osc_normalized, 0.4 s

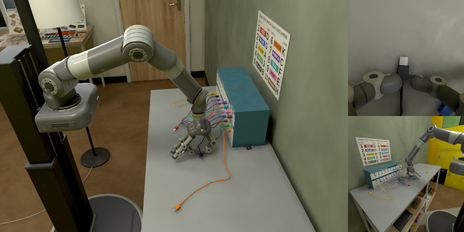R 623 -29 13, 0 -27 -96, -99 -11 3, 11, tips 0 -18 157, 30 125 157, 0 16 160, -30 124 157. Base. Camera 510 -1015 893, 0 83 -55, 100 -4 -5

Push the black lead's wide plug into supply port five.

[0.027, -0.016, -0.010, 0.000, 0.000, 0.000, 0.85, 0.000, 0.000, 0.000, 0.000, 0.000, 0.000, 0.000, 0.000, 0.000, 0.000, 0.000, 0.000, 0.000, 0.000, 0.000]
